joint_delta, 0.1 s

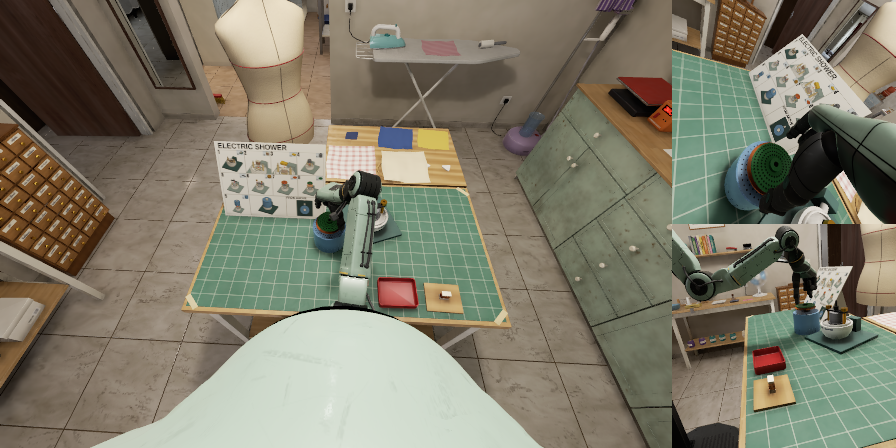R joints 6 21 96 27 -91 -43, 656 51 1020, 0 0 -100, 72 69 0, 71, tips 20 -2 149, 20 122 150, 8 54 82, -14 51 73. Torso joints 780. Camera 103 3 1750, 58 3 -81, 5 -100 0

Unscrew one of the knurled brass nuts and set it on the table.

R500503503501493503503t500497500i500499500m500499506r500499505
